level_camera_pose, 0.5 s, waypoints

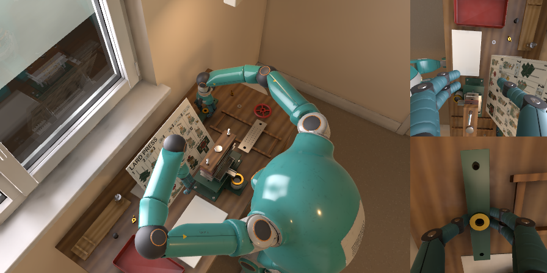R -18 1479 1118, 1 100 -1, 84 -1 -54, 29, tips 0 -22 144, 12 24 146, -12 24 146. L -113 1183 571, -3 100 -7, -85 1 53, 66, tips 0 42 146, 12 -41 147, -12 -40 147. Base. Camera 1511, -1 84 55, 100 1 0
R495870529501600499584499446029t500500500i500500500m500500500 L472796393497600493415501553066t500500500i500500500m500500500 B500500500

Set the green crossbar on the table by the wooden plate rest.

R495874529502600498584498446031t500498500i500502500m500502500 L472796393497600494415501553066t500499500m500499500
